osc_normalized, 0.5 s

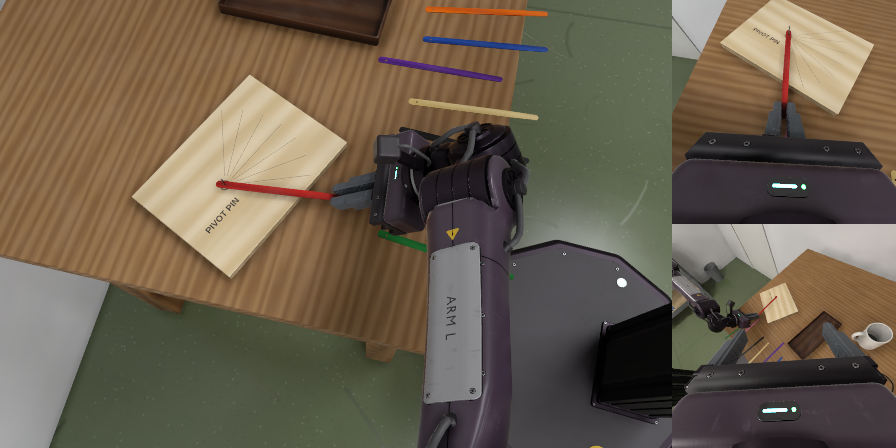R 488 -393 384, 40 70 -59, 79 -59 -16, 110. L 487 -7 26, 74 10 -66, 13 -99 0, 7. Camera 388 246 693, 14 -30 -94, -96 -28 -5

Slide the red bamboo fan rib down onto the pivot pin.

[0.000, 0.000, 0.000, 0.000, 0.000, 0.000, -1.00, 0.004, -0.003, -0.009, -0.002, 0.015, -0.001, 0.34]
